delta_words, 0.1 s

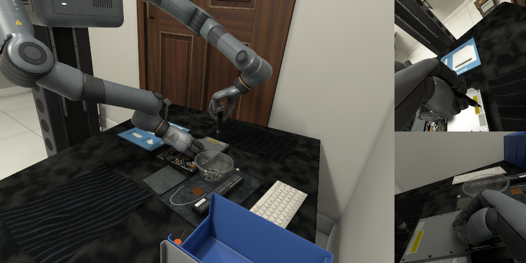R 36 427 748, 64 63 45, 58 -1 -82, 0, tips 17 42 123, 24 54 125, 6 44 71, -13 41 63. L 114 340 838, -3 100 -4, 95 2 -32, 8, tips 16 -34 123, 24 -58 124, 6 -59 124, -14 -43 56. Base. Camera 960, 3 44 90, 100 -7 0

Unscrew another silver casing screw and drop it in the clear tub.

R down 1 tipaway 0 open 1t499501500i500497499m500500500r500500500 L right 0 close 8t506464482i499518492m500519489r500500500 B500500500
